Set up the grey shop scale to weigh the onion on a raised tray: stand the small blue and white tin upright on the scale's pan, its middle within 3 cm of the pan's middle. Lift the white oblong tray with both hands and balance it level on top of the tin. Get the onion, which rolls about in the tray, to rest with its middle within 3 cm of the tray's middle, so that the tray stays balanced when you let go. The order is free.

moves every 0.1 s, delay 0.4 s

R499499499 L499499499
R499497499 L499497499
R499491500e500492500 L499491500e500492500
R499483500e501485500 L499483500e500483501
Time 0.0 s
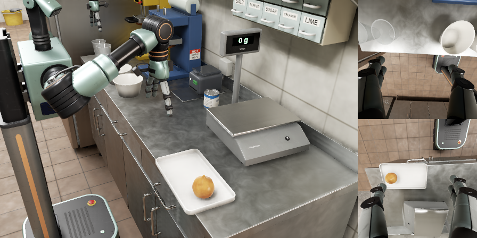C530 R481621485500600500455500589126t500425646i512574647m488574647e422595443 L375621732500600500545500411126t500575645i512426647m488426647e315576681

R499476499e500476500 L499476500e500476500
R499472499e496467502 L499472499e502474498
R499472500e496468502 L498472499e502474498
R499473500e497471502 L499473499e501475499
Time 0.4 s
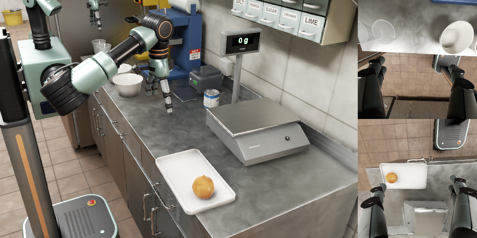C530 R481617485500600500455500589126t500425646i512574647m488574647e422591443 L375617732500600500545500411126t500575645i512426647m488426647e315572681

R499476500e500477500 L499476499e501477500
R499477499e500478500 L499477500e501477500
R499478499e501480500 L499478500e500478500
R499481499e503486498 L499481499e499480501
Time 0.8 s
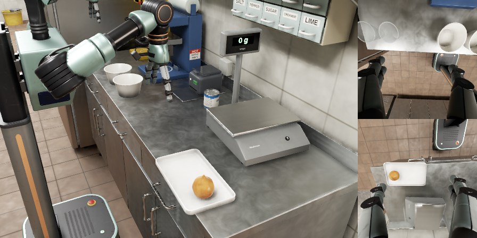C530 R481606485500600500455500589126t500425646i512574647m488574647e421578443 L375606732500600500545500411126t500575645i512426647m488426647e316562680

R499487499e506494497 L499487499e498486502
Re504500498
R499500500
hold
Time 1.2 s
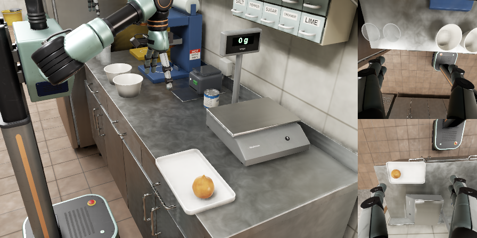C530 R481597485500600500455500589126t500425646i512574647m488574647e421570443 L375597732500600500545500411126t500575645i512426647m488426647e316552680

hold
hold
R505508497497496502500t500506500i500494500m500494500
R512520495495491504500t500512500i500488500m500488500
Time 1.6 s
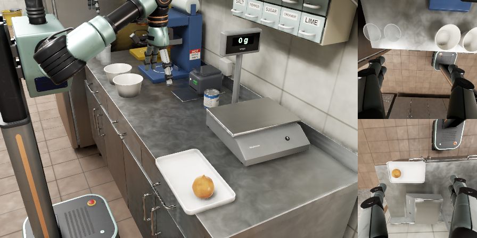C530 R481596485499600500455500589126t500425646i512574647m488574647e423570443 L375596732500600500545500411126t500575645i512426647m488426647e315551681

R519532493492487505500t500511500i500489500m500489500
R523540492491484506500i500498500m500498500
R524543490490482506500t500505502i500497501m500497501
R524544489490480505500t500497500i500498500m500498500
R524546488490478505500t500500499
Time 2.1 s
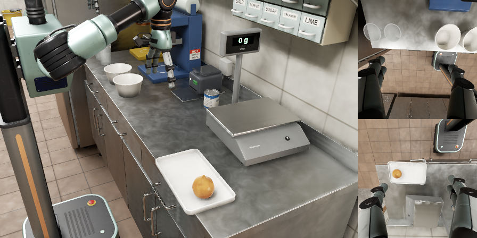C530 R484601484496600495448502585114t500433646i512565647m488565647e425567445 L374596732500600500545500411126t500575645i512426647m488426647e315551681

R524546488490478505500t500501498i500498499m500498499
R523546488491477504500t500507500i500496500m500496500
R523547487491476504500t500519501i500487501m500487501
R523547486492474505500t500502501i500498500m500498500
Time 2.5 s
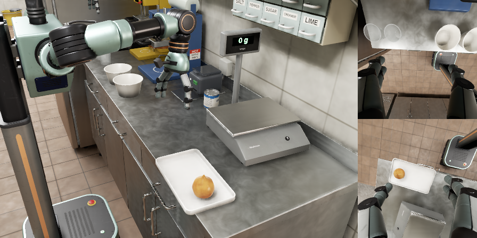C530 R495620479490597479426507567107t500437647i512561647m488561647e433561452 L375596732500600500545500411126t500575645i512426647m488426647e315551681

R522545486492474505500t500496499i500503499m500503499
R521544487493474505500
R519539488494476504500
R515533490495479503500
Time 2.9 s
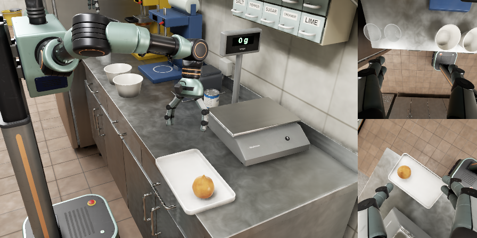C530 R505640474492593463408508538089t500448647i512554648m488554648e444559462 L375596732500600500545500411126t500575645i512426647m488426647e315551681

R510523493496485502500
R505512496498491501500
R502503498
hold
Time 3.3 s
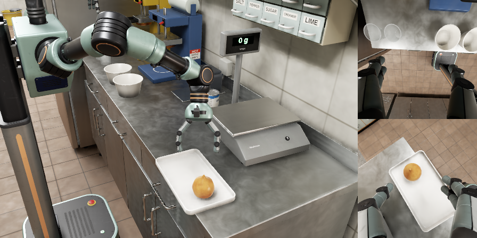C530 R514658468500588452400502502101t500440645i512559646m488559646e453563471 L375596732500600500545500411126t500575645i512426647m488426647e315551681

hold
hold
hold
R498499499
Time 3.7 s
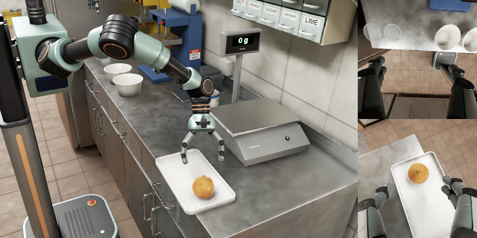C530 R516663467504587450400500491102t500440645i512559646m488559646e455564472 L375596732500600500545500411126t500575645i512426647m488426647e315551681

R498498499
hold
hold
hold
R499507494
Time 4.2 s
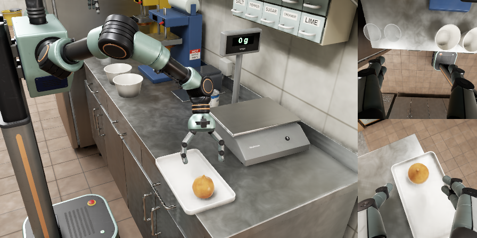C530 R516663467504587450400500491102t500440645i512559646m488559646e454564472 L375596732500600500545500411126t500575645i512426647m488426647e315551681

R499516489
R499523485
R500525483
R500526483
R499526484
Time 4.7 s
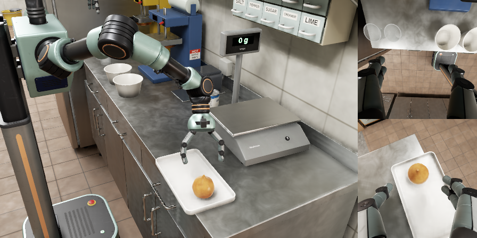C530 R516665465504587450400500491102t500440645i512559646m488559646e455566471 L375596732500600500545500411126t500575645i512426647m488426647e315551681

R499521487
R499515490
R499508494
hold
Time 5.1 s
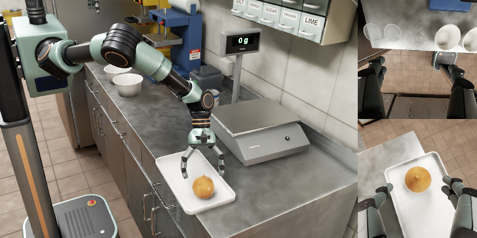C530 R516676459504587450400500491102t500440645i512559646m488559646e457572471 L375596732500600500545500411126t500575645i512426647m488426647e315551681

hold
hold
Rt500511500i500491500m500491500
Rt500514500i500487500m500487500
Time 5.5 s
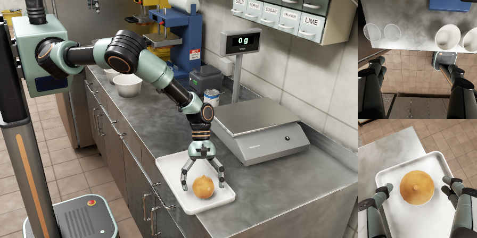C530 R516682455504587450400500491102t500440645i512559646m488559646e459575471 L375596732500600500545500411126t500575645i512426647m488426647e315551681

Ri500487500m500487500
Ri500487500m500487500
Rt500503500i500488500m500488500
Rt500503500i500489500m500489500
Rt500502500i500495500m500501500
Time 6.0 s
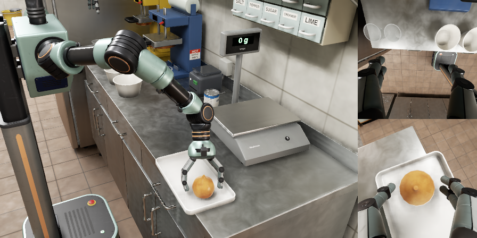C530 R516682455504587450400500491083t500450645i512550646m488550646e458575471 L375596732500600500545500411126t500575645i512426647m488426647e315551681

Rt500498500i500499500m500499500
Rt500505500i500496499m500495499
Rt500513500i500490499m500488499
Rt500518498i500487498m500486498
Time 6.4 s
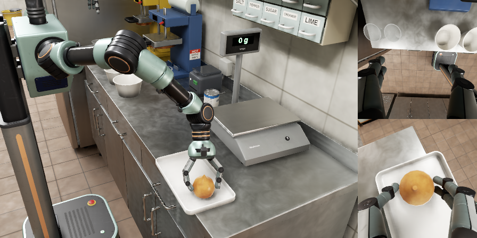C530 R516681455504587450400500491069t500453645i512538646m488540647e458575471 L375596732500600500545500411126t500575645i512426647m488426647e315551681

hold
R498495502t500520498i500485498m500484498
R496488506t500519498
R492485515
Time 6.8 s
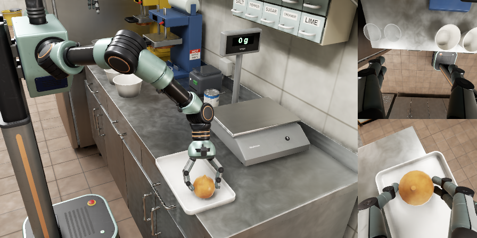C530 R516681455504587450400500491067t500454646i512537646m488539646e458575471 L375596732500600500545500411126t500575645i512426647m488426647e315551681

R487490528
R483495536
R483498537
R487503529
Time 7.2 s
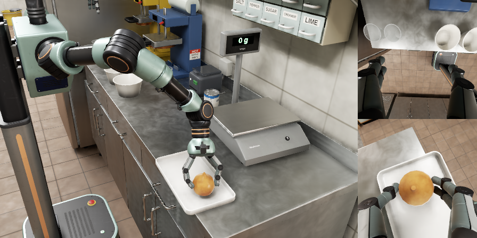C530 R515678458504587450400500491066t500454645i512536646m488539646e457573470 L375596732500600500545500411126t500575645i512426647m488426647e315551681

R492510516
R496511505
R498506500
hold
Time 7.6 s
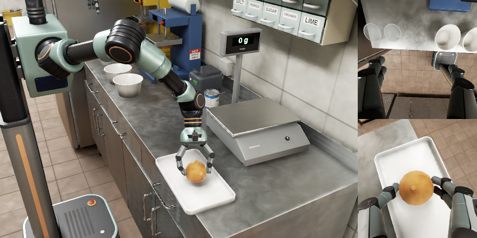C530 R509678472505586450400500491066t500454645i512536646m488539646e459568477 L375596732500600500545500411126t500575645i512426647m488426647e315551681

hold
R499498500
Rt500510499i500493499m500492499
Rt500499500i500499500m500499500
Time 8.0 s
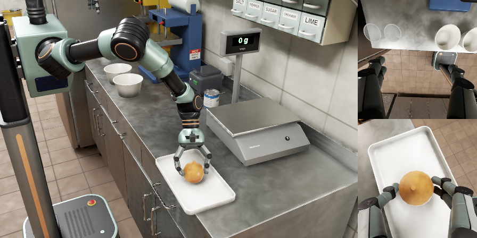C530 R508681474504587450400500491066t500454645i512536646m488539646e461568480 L375596732500600500545500411126t500575645i512426647m488426647e315551681

Rt500498500i500501500m500501500
R499499499t500498500i500503500m500503500
Rt500497500i500504500m500504500
Rt500493500i500512500m500511500
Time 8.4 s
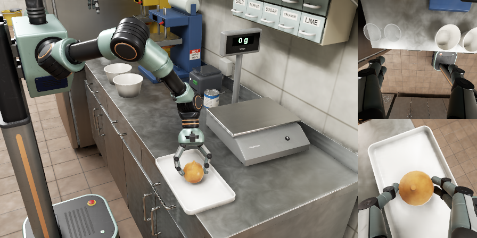C530 R508681474504587450400500491067t500453645i512536646m488539646e461568480 L375596732500600500545500411126t500575645i512426647m488426647e315551681

Rt500486500i500520500m500519500
Ri500518500m500516500
Rt500494500i500512500
hold
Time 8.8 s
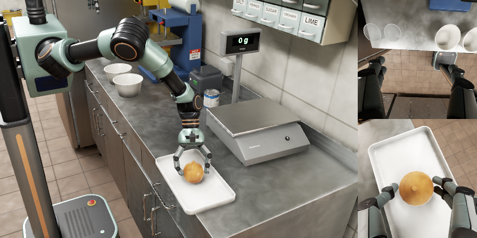C530 R508681474505587450400500491076t500449645i512541647m488544647e461568480 L375596732500600500545500411126t500575645i512426647m488426647e315551681

hold
hold
hold
hold
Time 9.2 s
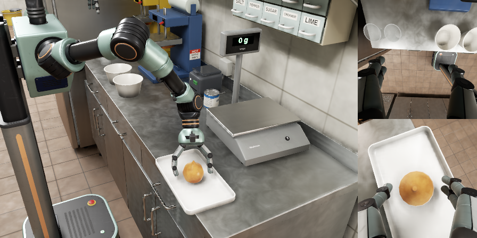C530 R508681474504587450400500491102t500439645i512559647m488559647e461568480 L375596732500600500545500411126t500575645i512426647m488426647e315551681

R499495502
R499487506
R498478511
R497472515
R497470516
R498470516
R498478512
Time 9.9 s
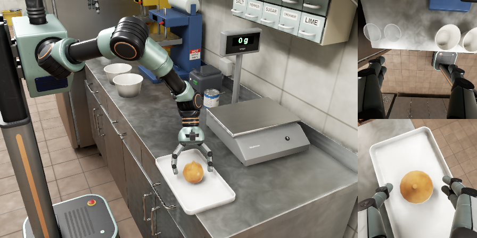C530 R508678476504587450400500491103t500439645i512559647m488559647e460565480 L375596732500600500545500411126t500575645i512426647m488426647e315551681

hold
R499498500
hold
hold
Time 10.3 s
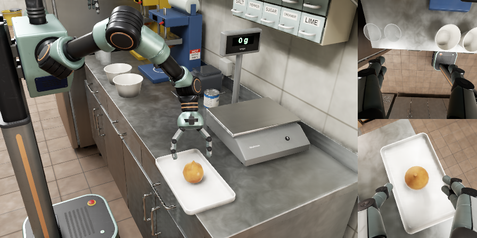C530 R508666483505587450400500491103t500439645i512559647m488559647e457558482 L375596732500600500545500411126t500575645i512426647m488426647e315551681

hold
hold
R499499499501501500500
R499499499502502499500
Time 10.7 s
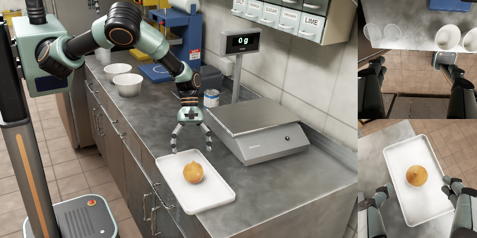C530 R507665483504587450400500491103t500439645i512559647m488559647e457558482 L375596732500600500545500411126t500575645i512426647m488426647e315551681

R499498500504503499500
R499498500507504498500
R500497501510506497500
R500497503513507497500
R500496505515508497500
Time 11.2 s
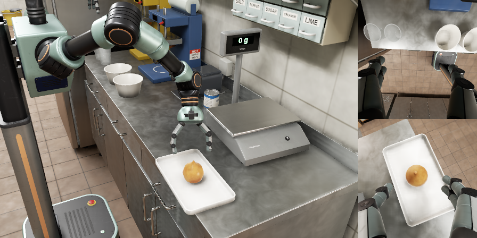C530 R507665483504587452400501493103t500439645i512559647m488559647e456558480 L375596732500600500545500411126t500575645i512426647m488426647e315551681

R500496508518509497500
R501496511520509496500
R503495515522509496500
R503494520523509496500
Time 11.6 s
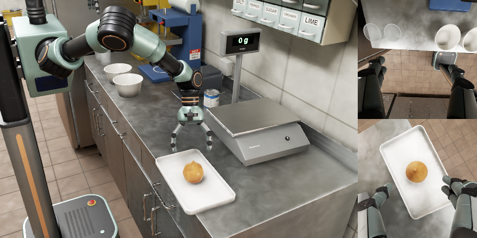C530 R508664485504594466400505502103t500439645i512559647m488559647e451561470 L375596732500600500545500411126t500575645i512426647m488426647e315551681

R504492524524509496500
R505490528526508496500
R507488531527507496500
R507485533526505496500
